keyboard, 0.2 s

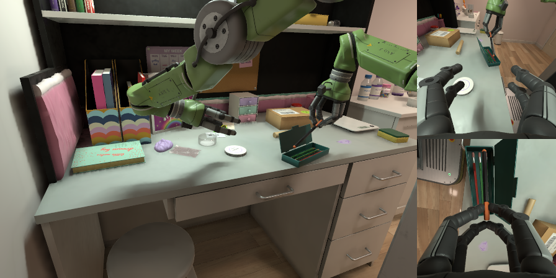R 397 243 771, -13 98 12, -56 -17 81, 3, tips 18 -9 146, 18 10 146, -18 5 145, -18 -5 145. L 60 219 681, 90 33 27, 31 -6 -95, 87, tips 18 52 146, 18 -52 147, -18 -52 146, -18 52 147. Camera 1108, 1 37 93, 100 -2 0

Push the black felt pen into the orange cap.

R> a1 f6 s2 x3
